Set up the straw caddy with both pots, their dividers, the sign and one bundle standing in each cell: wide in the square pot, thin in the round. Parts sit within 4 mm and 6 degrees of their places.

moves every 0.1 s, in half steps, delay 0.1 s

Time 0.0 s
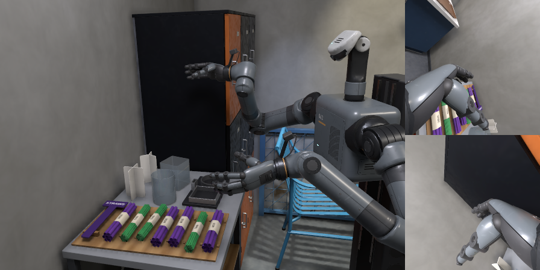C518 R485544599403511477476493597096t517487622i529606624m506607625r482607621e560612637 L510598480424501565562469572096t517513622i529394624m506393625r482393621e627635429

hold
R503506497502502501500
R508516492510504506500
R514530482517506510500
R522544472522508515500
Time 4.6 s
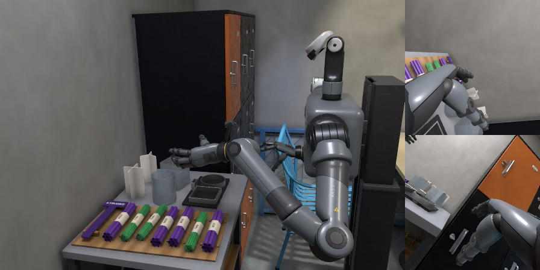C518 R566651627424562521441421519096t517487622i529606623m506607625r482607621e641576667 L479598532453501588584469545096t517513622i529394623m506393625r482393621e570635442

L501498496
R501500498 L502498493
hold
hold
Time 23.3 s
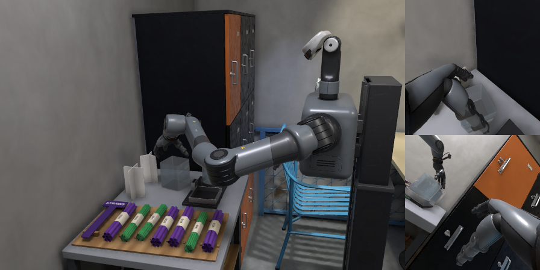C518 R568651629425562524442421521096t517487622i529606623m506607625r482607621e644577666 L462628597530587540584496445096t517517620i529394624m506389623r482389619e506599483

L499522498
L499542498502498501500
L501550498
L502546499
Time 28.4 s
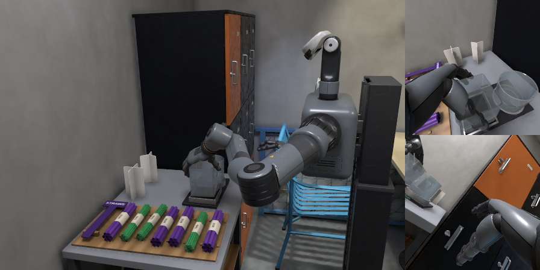C518 R568651629425562524442421521096t517487622i529606623m506607625r482607621e644577666 L491633562519588543596493473096t517515621i529396624m506403625r483403621e526595445

L507524486512500507500
L509522485507500504500
L504512491
L501504498
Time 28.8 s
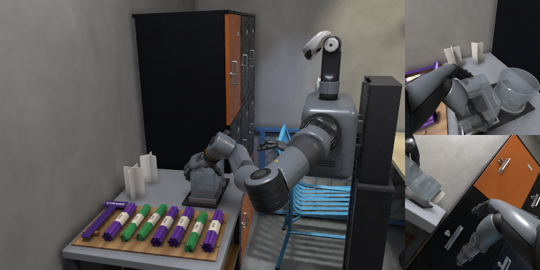C518 R568651629425562524442421521096t517487622i529606623m506607625r482607621e644577666 L493637560516586549596498472096t517515621i529397624m506403625r483403621e531598441

L500500500500498500500
hold
hold
L499502498t500488503i500506502m500505500r500503500
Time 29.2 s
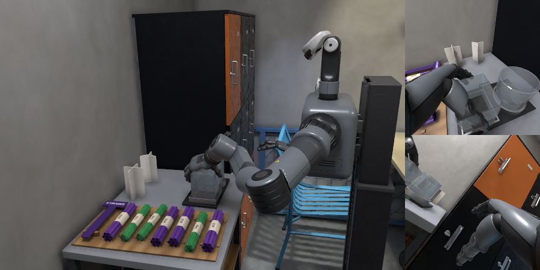C518 R568651629425562524442421521096t517487622i529606623m506607625r482607621e644577666 L493638560515586550596499473096t517515621i529397624m506403625r483403621e532598440

Lt500496501i500502500m500502500r500501500
Lt500501500i500499500m500499500r500499500
L499502498t500502499m500499500r500499500
Lt500502499i500499500m500498500r500498500
hold
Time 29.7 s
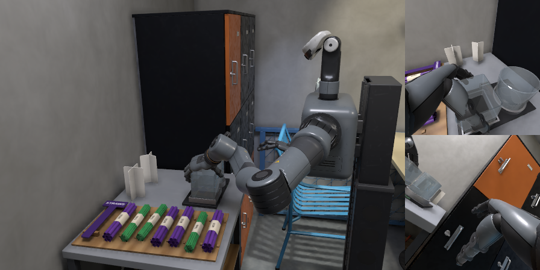C518 R568651629425562524442421521096t517487622i529606623m506607625r482607621e644577666 L493638560515586550596499473096t517518620i529395624m506401625r483402621e532598440

hold
L500498500
L501484502
L501466502
L501448502t500498501i500499500m500495500r500495500e496490501
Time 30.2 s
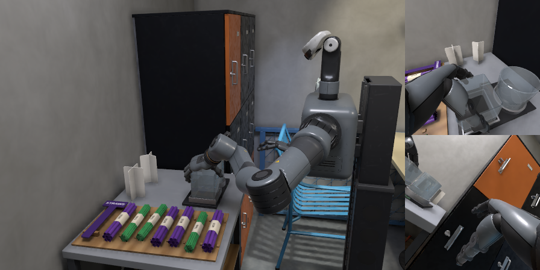C518 R568651629425562524442421521096t517487622i529606623m506607625r482607621e644577666 L493637559515586549596499473096t517518620i529394623m506400625r483400621e532597440

L503440503500502500500t500497501m500493500r499494500e504562515
L502442501t500496502r499494500e511618534
L499452498e510614545
L498472499t500498501e504564532
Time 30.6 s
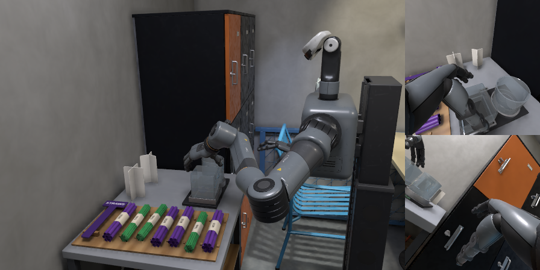C518 R568651629425562524442421521096t517487622i529606623m506607625r482607621e644577666 L493625560516586549596499472096t517515621i529394624m506394625r482394621e532608444

L498490501i500499500
hold
Lt500499500
hold
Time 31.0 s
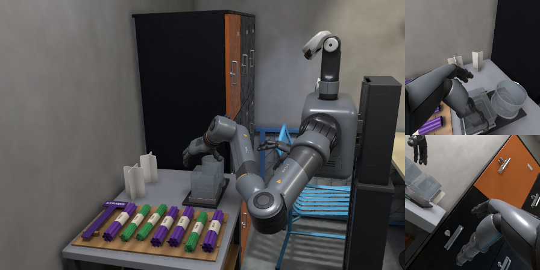C518 R568651629425562524442421521096t517487622i529606623m506607625r482607621e644577666 L493621560516586549596498472096t517513622i529394623m506393625r482393621e533616448

Lr500502500
Lr502519501
Lr504551488
Lr505563459
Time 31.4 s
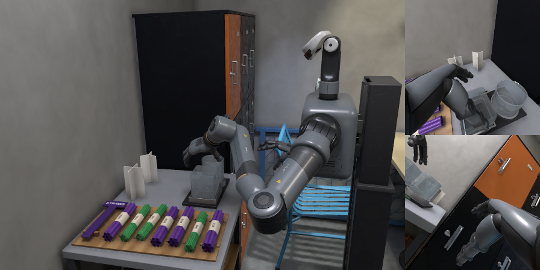C518 R568651629425562524442421521096t517487622i529606623m506607625r482607621e644577666 L493622560516586549596498472096t517513622i529394623m506393625r483405622e533616448

Lr503545449
hold
hold
Lr500500494
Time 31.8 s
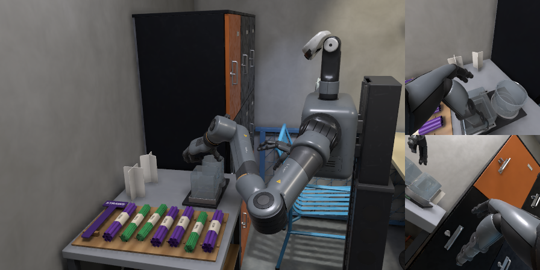C518 R568651629425562524442421521096t517487622i529606623m506607625r482607621e644577666 L493622560516586549596498472096t517513622i529394623m506393625r487460572e533616448

Lr500499496
hold
hold
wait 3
L486498502498500501500t500488502i499509501m500505500
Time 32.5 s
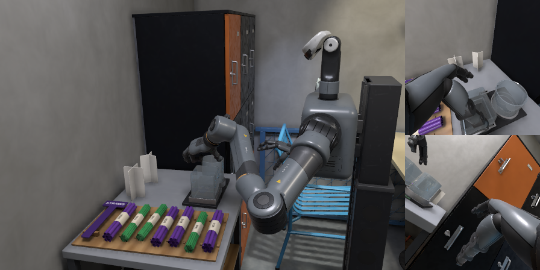C518 R568651629425562524442421521096t517487622i529606623m506607625r482607621e644577666 L493622560516586549596498472096t517513622i529394623m506393625r487459567e533616448

L472496503497500503500t500482502i499515501m500510500
L460494506495500503500t500483502i499515501m500512500
L454496506492500502500t500487500i499512500m500512500
L446496508488500503500t500487500i499512500m500512500
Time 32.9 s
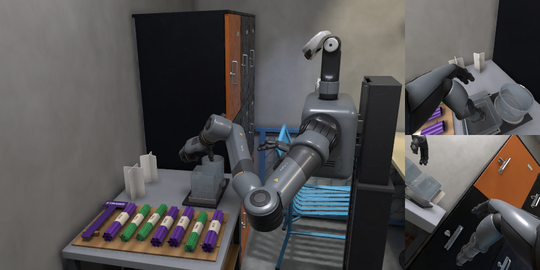C518 R568651629425562524442421521096t517487622i529606623m506607625r482607621e644577666 L487621560514587547596499473076t517498624i528408625m506402625r487459567e530615450

L440498509486498504500t499486500i499512500m500512500
L438500510487498505500t500485500i499512500m500512500
L436500508487500505500t500489500i499512500m500512500
L434498509485500506500t500491500i499512500m500512500
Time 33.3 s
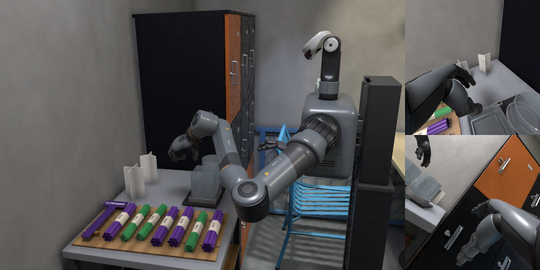C518 R568651629425562525442421521096t517487622i529606623m506607625r482607621e644577666 L475621562512591539596499473046t517482624i526422625m506417625r487459567e522612457

L434498509485498506500t500492500i499510500m500512500
L434498509485498506500t500498500i499505500m500512500
L434500509487500505500t500497500i500503500m500506500
L432500509487500505500t500500499m500501500
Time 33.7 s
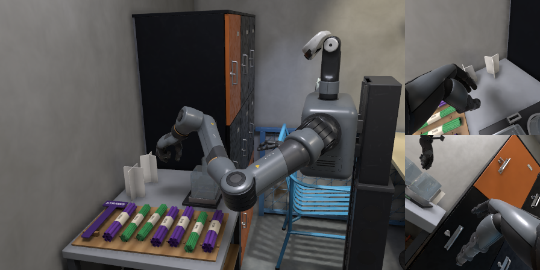C518 R568651629425562525442421521096t517487622i529606623m506607625r482607621e644577666 L461621563509595529596499474023t517472624i525434625m506432625r487459567e516608465

L434500509485498506500t500495499i500504499m500501499r500500499
L435498511485498506500t500499500i500501500m500502500
L435498511485498506500t500497499i500502499m500503499
L434500509487500505500t501493498i500503499m500505499r500500498
